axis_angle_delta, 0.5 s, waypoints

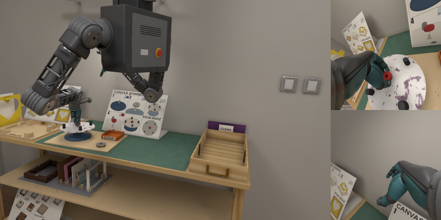R 515 -249 388, 52 6 -85, 50 -83 25, 48, tips 15 3 124, 15 90 125, 6 44 74, -10 40 66. L 441 21 100, 0 0 -100, -84 55 0, 23, tips 14 -28 124, 24 -66 125, 6 -66 125, -10 -43 56. Base. Camera -767 862 533, 55 -81 -23, -82 -57 5

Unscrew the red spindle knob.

right position: 0.0 0.0 -0.1; rotation: -0.80 -0.51 -0.31 0.1; thumb: 0.0 0.0 0.1; index: 0.1 0.0 0.0; middle: 0.0 0.0 0.0; ring: 0.0 0.0 0.0
left position: 0.3 -0.1 0.0; rotation: 0.00 0.00 1.00 63.5; gripper: 0.7; thumb: 0.4 -2.1 -0.6; index: -0.2 1.1 -0.3; middle: 0.0 0.6 -0.2; ring: 0.0 0.1 0.1
base: 0.0 0.0 0.0
